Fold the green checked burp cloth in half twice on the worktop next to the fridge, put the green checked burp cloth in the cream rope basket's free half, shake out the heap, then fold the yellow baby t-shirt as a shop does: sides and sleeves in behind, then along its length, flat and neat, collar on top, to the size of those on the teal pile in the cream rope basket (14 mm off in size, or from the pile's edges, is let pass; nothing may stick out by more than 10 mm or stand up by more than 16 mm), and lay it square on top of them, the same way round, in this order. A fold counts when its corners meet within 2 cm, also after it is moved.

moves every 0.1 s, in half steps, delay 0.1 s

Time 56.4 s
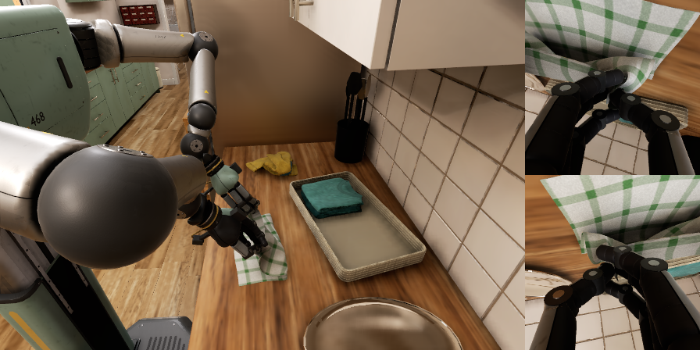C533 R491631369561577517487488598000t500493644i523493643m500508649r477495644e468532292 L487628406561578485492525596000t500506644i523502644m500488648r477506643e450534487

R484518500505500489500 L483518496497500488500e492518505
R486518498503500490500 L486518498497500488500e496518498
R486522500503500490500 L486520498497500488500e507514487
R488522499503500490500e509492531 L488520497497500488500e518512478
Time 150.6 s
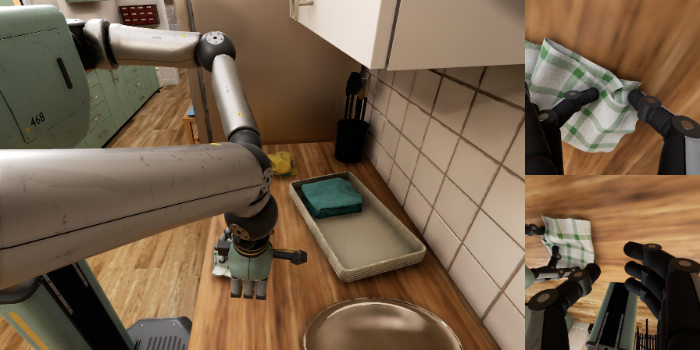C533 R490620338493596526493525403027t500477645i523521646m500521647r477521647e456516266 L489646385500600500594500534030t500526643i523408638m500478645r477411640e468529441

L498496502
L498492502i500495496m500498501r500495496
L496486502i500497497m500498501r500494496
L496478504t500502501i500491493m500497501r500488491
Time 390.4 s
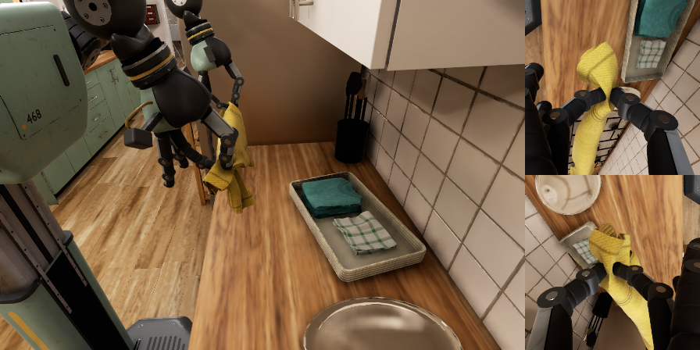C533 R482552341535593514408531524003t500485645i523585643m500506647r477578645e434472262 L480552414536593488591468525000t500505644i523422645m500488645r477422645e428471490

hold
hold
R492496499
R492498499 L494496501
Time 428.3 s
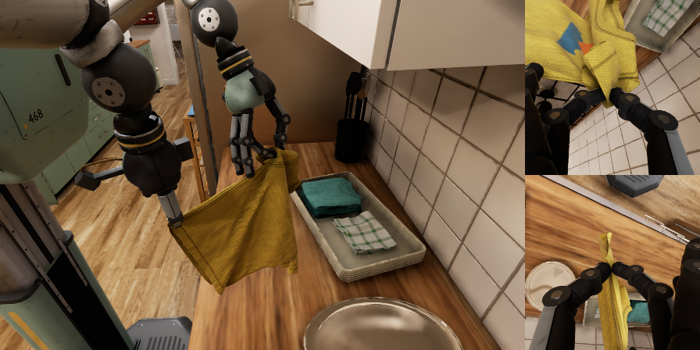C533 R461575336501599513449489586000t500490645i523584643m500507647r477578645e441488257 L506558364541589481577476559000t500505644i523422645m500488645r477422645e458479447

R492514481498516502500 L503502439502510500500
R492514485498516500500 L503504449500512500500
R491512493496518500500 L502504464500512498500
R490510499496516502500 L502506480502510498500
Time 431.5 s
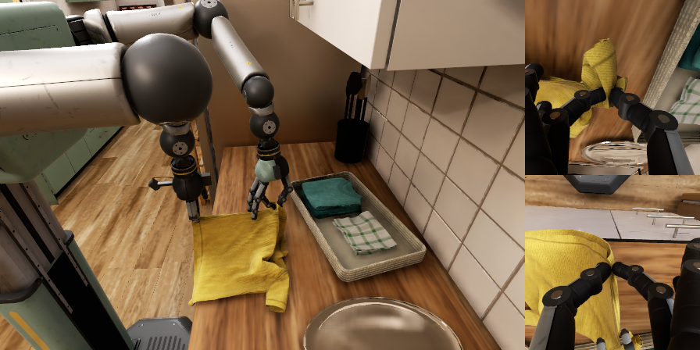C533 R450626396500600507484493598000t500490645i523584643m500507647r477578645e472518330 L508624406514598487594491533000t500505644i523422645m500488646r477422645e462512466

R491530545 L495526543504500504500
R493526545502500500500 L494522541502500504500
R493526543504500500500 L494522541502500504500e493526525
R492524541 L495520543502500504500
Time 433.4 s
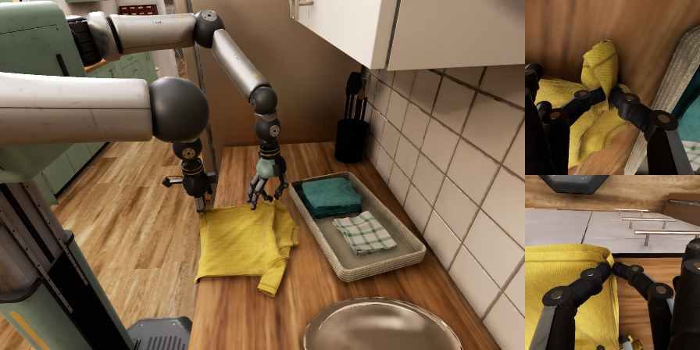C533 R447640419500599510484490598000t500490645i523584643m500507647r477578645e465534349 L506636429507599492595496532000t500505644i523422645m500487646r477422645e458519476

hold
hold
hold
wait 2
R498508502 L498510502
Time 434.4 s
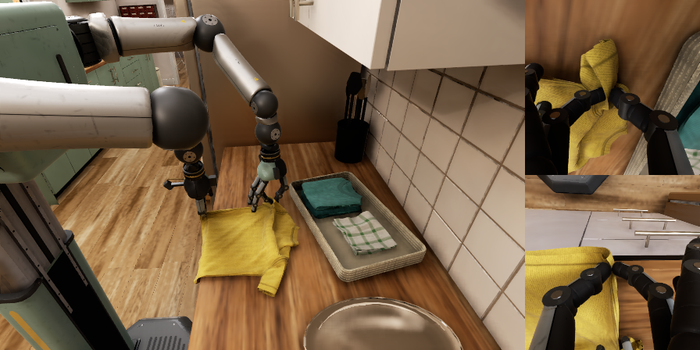C533 R447643420500599510485490598000t500489645i523584643m500507647r477578645e464537349 L506640430507599492595496532000t500505644i523421644m500488646r477421644e458522477

Rt500480500m500523500r500515490 Lt500526501m500481502r500485490
Rm500519502r500511492 Li500489492r500490493
Rt500492501i500506495m500509501r500508494 Lt500509500i500493494r500493495
Rt500497500i500506495m500502500 Lm500498500
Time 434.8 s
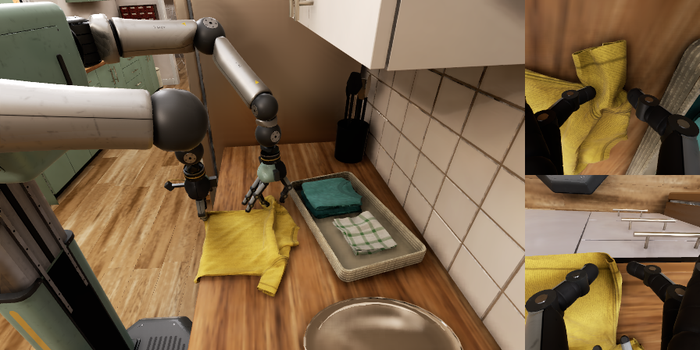C533 R447644421500599510484490598035t500473645i523596635m500526646r477597634e464538350 L506642431507599492595496532038t500528645i523402633m500472647r477402633e458523477

Ri500506495
R500496498i500504496 L498496498i500499499
R498490498i500502498 L498490498
R498480496i500501499 L498480500
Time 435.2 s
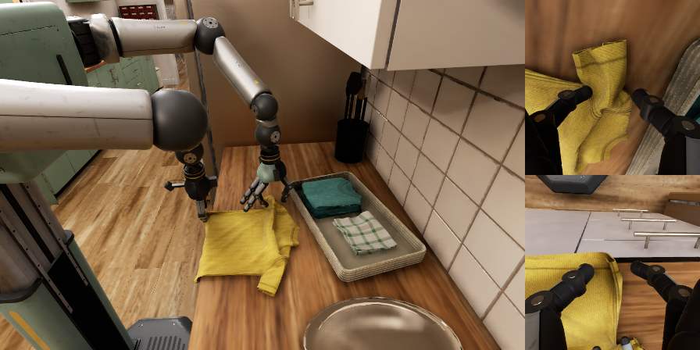C533 R447644421500599510484490598040t500470645i523601630m500528646r477603629e464538350 L506641431507599492595496532043t500531645i523397629m500470647r477397629e458523477

R498472496 L496472504
R501462494 L497460508
R505452489 L497450512
R512444479 L496444515
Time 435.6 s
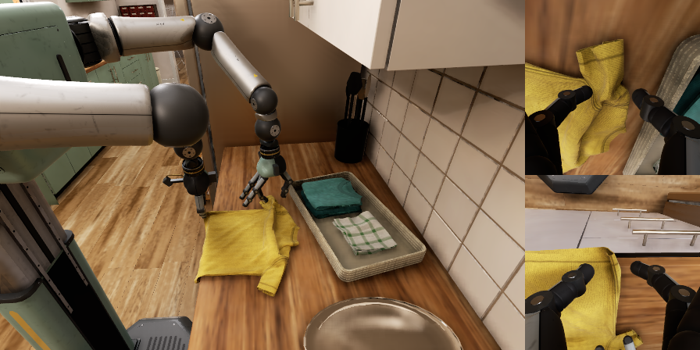C533 R448639420500599510484490598040t500470645i523602629m500528646r477603629e465535349 L506636432507599492595496532043t500531645i523397629m500470647r477397629e456520479

R518444466 L494444515
R523450453 L491450513
R523464449 L491462509
R516478464 L494478503
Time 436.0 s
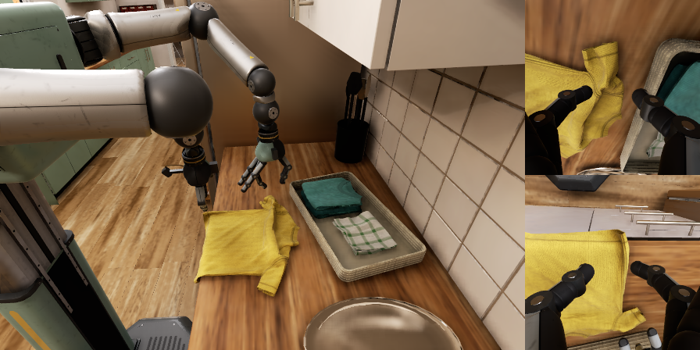C533 R452627414500599511485490598040t500470645i523602629m500528646r477603629e469528341 L505625436508599491595496532043t500531645i523397629m500470647r477397629e453513484

hold
hold
hold
hold
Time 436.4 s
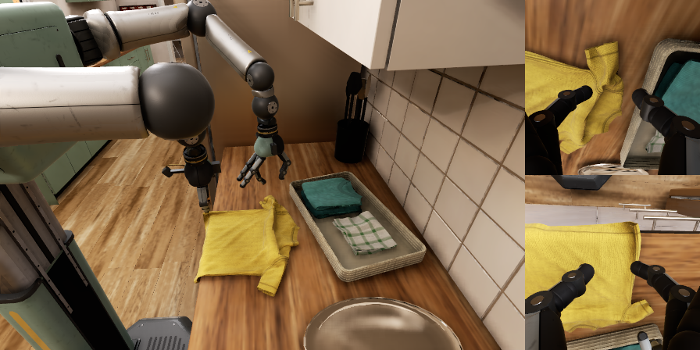C533 R454625410500599510485490598040t500470645i523602629m500528646r477603629e470526336 L504622436507599491595496532043t500531645i523397629m500470647r477397629e452512485

R501498492500496498500e502488496
R506496483500492498500
R513492474500488498500
R519492468500482500500 L498498498
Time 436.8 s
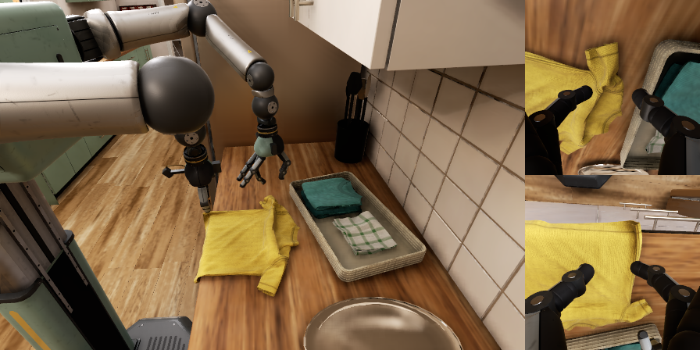C533 R455625409501599510482490598040t500470645i523602629m500528646r477603629e471524336 L504622436507599491595496532043t500531645i523397629m500470647r477397629e452512485

R528490461500474498500
R533488452500470496500
R536486446498466496500
R538488446498466498500
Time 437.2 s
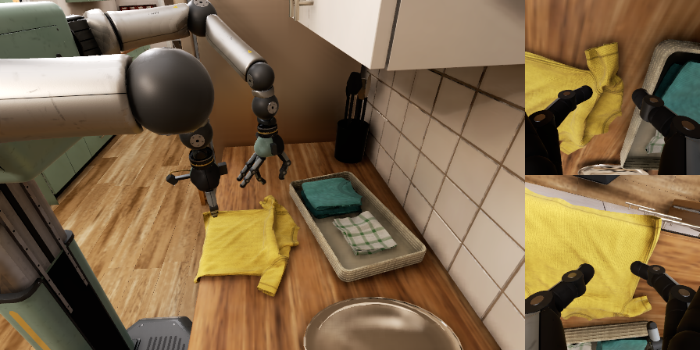C533 R461623400501600510464491593040t500470645i523602629m500528646r477603629e472520327 L504622436507599491595496532043t500531645i523397629m500470647r477397629e452512485

R542488445498464498500
R542490445498464496500
R543492447500464496500
R541494447500464498500e498474460
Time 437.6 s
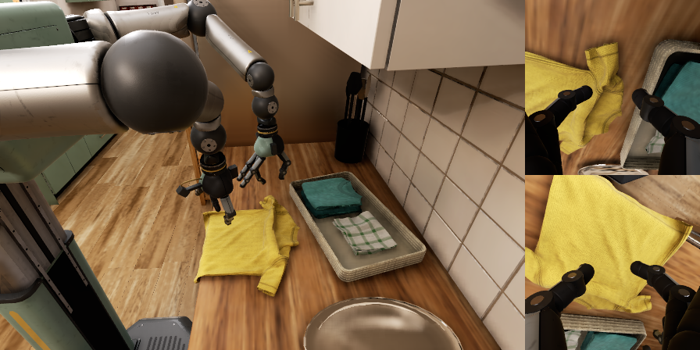C533 R470621389500600508441494580040t500470645i523602629m500528646r477603629e473515317 L504622436507599492595496532043t500531645i523397629m500470647r477397629e452512485

R543494449500464496500
R543498451498464496500
R543500449498464496500
R545498451500464498500
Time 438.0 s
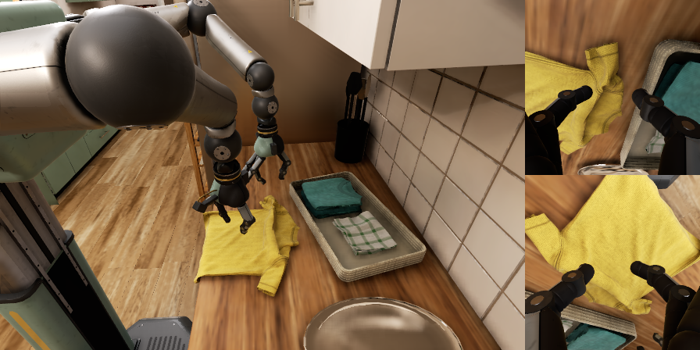C533 R478620379500600508423495564040t500470645i523602629m500528646r477603629e472510309 L504622436507599492595496532043t500531645i523397629m500470647r477397629e452512485

R545500451500462498500
R545502451500462496500
R545502453500462496500
R545502453500462498500
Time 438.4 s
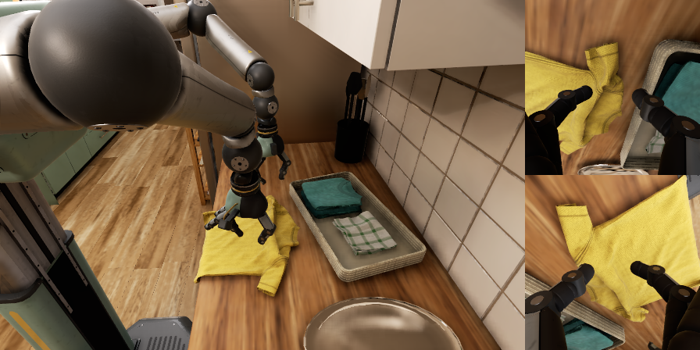C533 R490621367500600507407498537040t500470645i523602629m500528646r477603629e471507302 L504622436507599492595496532043t500531645i523397629m500470647r477397629e452512485

R546502457500464498500
R542504461500468496500e498490500
R533504468500474496500e498492504
R525502475500478498500e500506496
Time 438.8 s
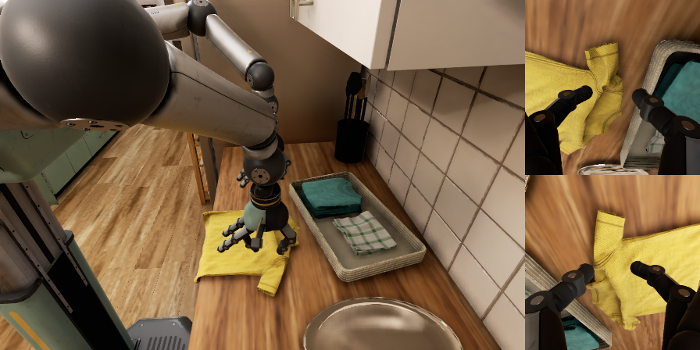C533 R500622358500600506401499511040t500470645i523602629m500528646r477603629e470505299 L504622436507599492595496532043t500531645i523397629m500470647r477397629e452512485

R516502482500484500500e501516492
R509502489500492498500e501516494
R503500494500496498500e502512502
hold
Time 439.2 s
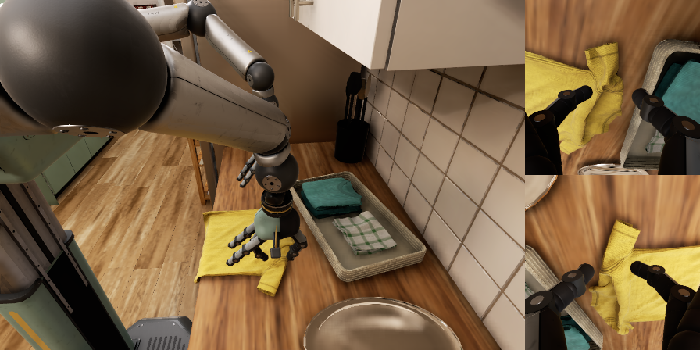C533 R504622354500600506400500498040t500470645i523602629m500528646r477603629e470507298 L504622436507599492595496532043t500531645i523397629m500470647r477397629e452512485

hold
hold
hold
hold
R492500501t500503500m500497500 L491498495t500496500m500504500
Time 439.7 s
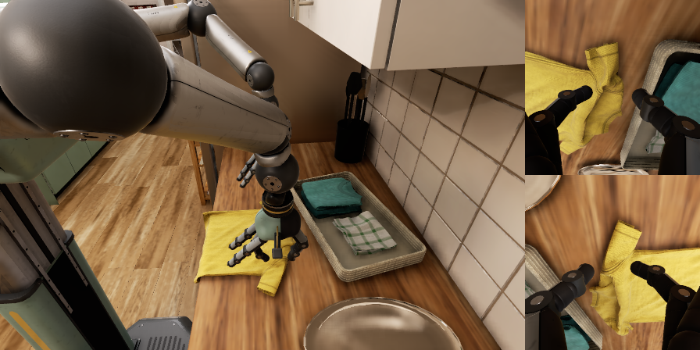C533 R505622354500600506400500498040t500470645i523602629m500528646r477603629e470507298 L504622436507599492595496532043t500531645i523397629m500470647r477397629e452512485

R482500504t500502500m500498500 L483498492500502500500t500494500m500506500
R473500507t500507499i500497502m500490498r500498501 L473498489500504502500
R463500510t500502500i500500499m500499500r500500499 L462498484500506502500t500496499i500501501m500505499r500501501e500494500
R453504515t500503500i500501500m500497500r500500499 L453502479500508500500t500491498i500504503m500512497r500503503e498496502
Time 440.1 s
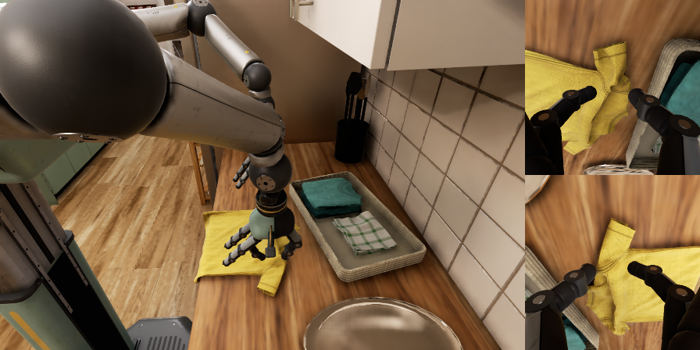C533 R501623355501600506400501498031t500474645i523601631m500522646r477601630e470507297 L500622434506599491595497530033t500526645i523397629m500475647r477397629e452512486

R446508518t500508498i500498502m500489497r500497502 L445506476500510500500t500499500i500500499m500501500r500501500e498502502
R442512518502502502500t500501500i500501500m500499500r500501500 L443508474500510502500i500499499r500499499e502506498
R440514519i500501499m500503501r500500501 L441510474500512502500r500498498e500508502
R441518516502500500500t500497501r500502498 L441514474498512502500e497526506
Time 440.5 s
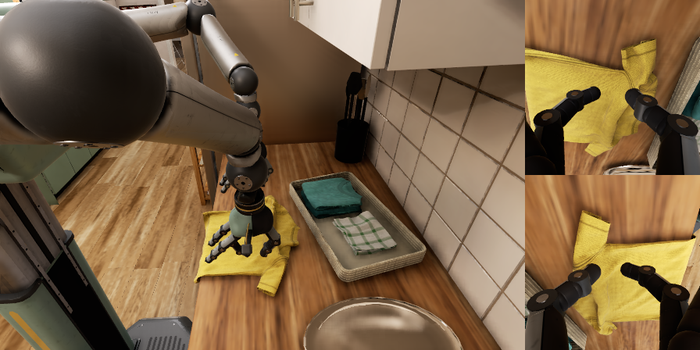C533 R489625359500600507400500499023t500478644i523602630m500518645r477601630e470508297 L489624429505599491597497523028t500524645i523398629m500478646r477398630e451511487

R443522516 L443516474498512502500e497536506
R445524516i500502498 L447518478500512502500e502526500
R447524516502500502500i500502498r500504496 L449518479500510500500e505516493
R447528514r500504496 L447522480500510502500
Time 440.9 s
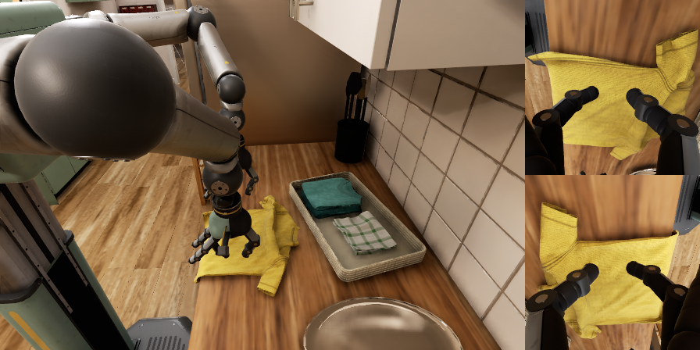C533 R478630363500600508400500498030t500475645i523599632m500523646r477599633e470512298 L477628424503600491599498514030t500525645i523397629m500477647r477397629e450516488

R451530511r500504496 L449524479500510502500
R455532511r500504496 L454530481500510502500
R461536510i500503498r500504496 L460534486500510502500
R469534507r500504496 L469532489500508502500
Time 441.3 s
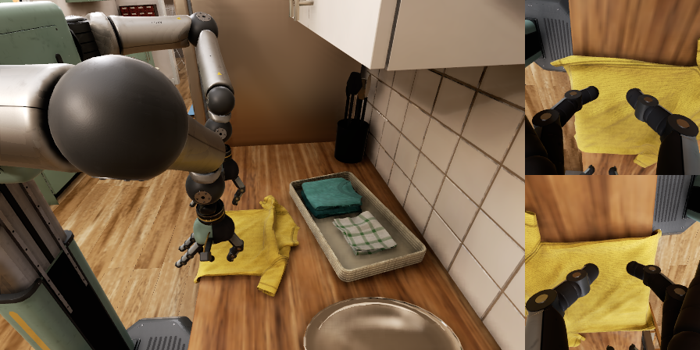C533 R468637366500600508400500498030t500475645i523598633m500523646r477599632e471518301 L467634420501600491600499506030t500525645i523397629m500477647r477397629e451521487

R476528505i500504496 L475528491502506500500
R484518502i500503497 L483520494502504500500
R488512499 L487512495
R492506499r500504496
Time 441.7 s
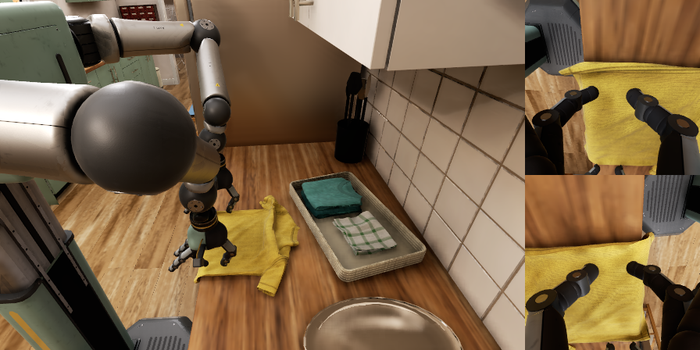C533 R464642367500600508400500498030t500475645i523601631m500523646r477599633e471523303 L463640419500600492600500502030t500525645i523397629m500477647r477397629e453525484

L496500498
hold
Rr500504496
hold
R500506500 L498506498
R498514500r500504496 L498510498
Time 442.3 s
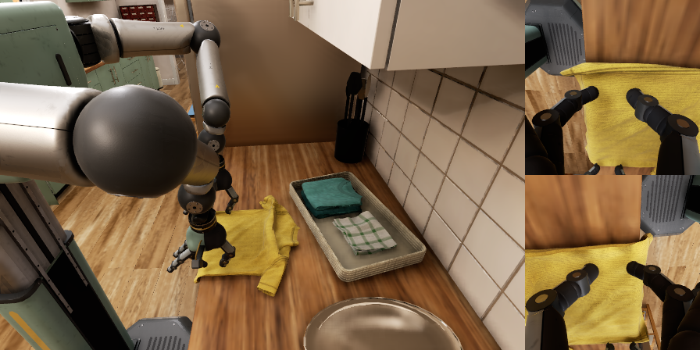C533 R463643368500600508400500498030t500475645i523602629m500523646r477598633e471524303 L462641419500600492600500502030t500525645i523397629m500477647r477397629e453526484

R498518498 L498510500
R498516498 L500506500
R498512500 L498504498
Rr500504496 L498502498
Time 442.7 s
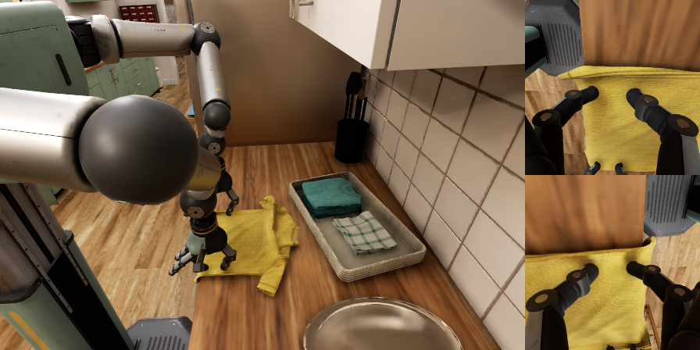C533 R463647368499600508400500498030t500475645i523602629m500523646r477598633e471527304 L463643419500600492600500502030t500525645i523397629m500477647r477397629e453527484

R496504500 L498502498
R496502498t500499501 L498502498
L498502498
Rt500500501m500499500r500505496 L498502498t500498500m500502500
